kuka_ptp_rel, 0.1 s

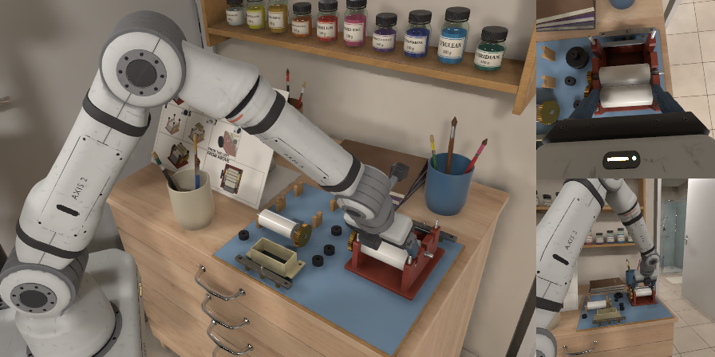R joints 10 30 106 49 29 94, 662 -25 100, 42 30 -85, 57 -82 0, 93. Torso joints 356. Camera 295 -613 722, 19 80 -57, 96 -27 -7

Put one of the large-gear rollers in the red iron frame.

PTP_REL {A1 -0.09, A2 -0.28, A3 0.09, A4 0.09, A5 -0.34, A6 -0.14}
GRIP(82.6)
